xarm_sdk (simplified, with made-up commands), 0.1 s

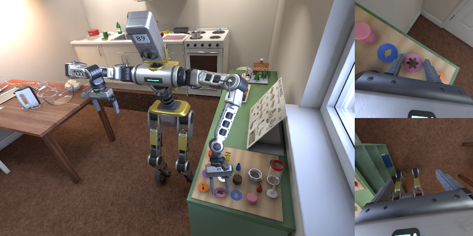R 373 -155 306, 0 0 -100, 0 -100 0, 110. L 511 462 32, 54 20 -82, 34 -94 0, 54. Base. Camera 1029 522 831, -74 -32 -59, -33 94 -10
right.set_servo_cartesian([372.6, -154.8, 305.8, -179.9, 0.0, 0.0])
right.set_gripper_position(850)
left.set_servo_cartesian([510.6, 461.6, 32.1, -179.7, -35.0, 19.7])
left.set_gripper_position(414)
base.move(0.0, 0.0, 0.0)

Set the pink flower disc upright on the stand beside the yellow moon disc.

right.set_servo_cartesian([372.6, -154.7, 305.8, -180.0, 0.0, 0.0])
left.set_servo_cartesian([510.6, 461.7, 32.4, -179.7, -35.0, 19.7])
left.set_gripper_position(402)
base.move(-0.1, 0.0, 0.0)
